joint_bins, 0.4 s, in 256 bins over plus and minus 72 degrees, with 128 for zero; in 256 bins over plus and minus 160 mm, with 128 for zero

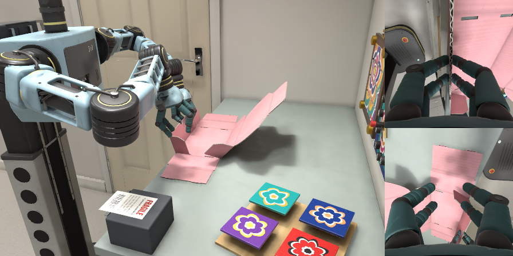R joints 76 25 -79 121 -114 99 92, 391 -17 145, 26 4 -97, -97 3 -25, 44, tips 18 -30 131, 19 30 131, -19 30 131, -19 -29 131. L joints 56 89 -80 135 -109 52 36, 370 251 52, 25 -27 -93, 93 -19 31, 0, tips 19 8 130, 19 -5 129, -19 -4 129, -19 9 130. Torso joints 697. Base. Camera 549 -852 517, -13 91 -40, 99 12 -5

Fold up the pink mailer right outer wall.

128 125 121 129 121 126 122 101 128 128 128 128 128 128 128 128 128 128 128 128 130 126 130 126 132 131 126 1 128 128 128 128 128 128 128 128 128 128 128 128 128 128 128 128
